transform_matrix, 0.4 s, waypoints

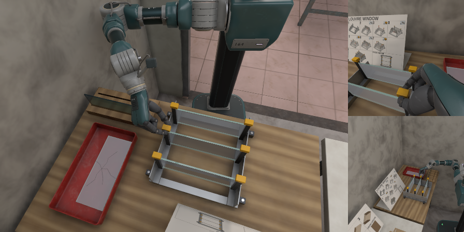R 489 -282 158, 15 64 -76, 97 -22 1, 5, tips 16 33 124, 16 61 125, 6 45 63, -10 42 56, -22 41 51. Camera 766 -203 731, -48 -8 -87, -6 100 -6
matrix: 0.165 0.975 0.149 0.489 0.740 -0.222 0.635 -0.282 0.652 0.006 -0.758 0.158; gripper: 0.005; thumb: 0.016 0.033 0.124; index: 0.016 0.061 0.125; middle: 0.006 0.045 0.063; ring: -0.010 0.042 0.056; little: -0.022 0.041 0.051

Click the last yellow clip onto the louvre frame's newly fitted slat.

matrix: 0.165 0.975 0.150 0.488 0.740 -0.223 0.635 -0.283 0.653 0.006 -0.758 0.149; gripper: 0.000; thumb: 0.017 0.047 0.120; index: 0.018 0.048 0.121; ring: -0.011 0.042 0.056; little: -0.021 0.041 0.051
